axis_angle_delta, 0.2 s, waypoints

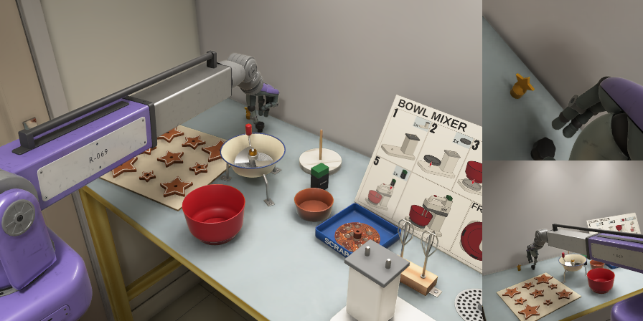R 883 214 909, 0 0 -100, 97 25 0, 31, tips 15 24 122, 24 70 123, 6 70 123, -9 31 78, -18 32 70. Base. Camera -107 -759 1683, 57 61 -56, 71 -71 -5

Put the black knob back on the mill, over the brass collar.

position: 0.0 0.0 0.0; gripper: 3.2; thumb: 0.0 0.0 0.1; index: 0.0 0.2 0.0; middle: 0.0 0.0 0.0; ring: 0.0 0.0 -0.1; little: 0.1 0.0 0.0
base: 0.0 0.0 0.0
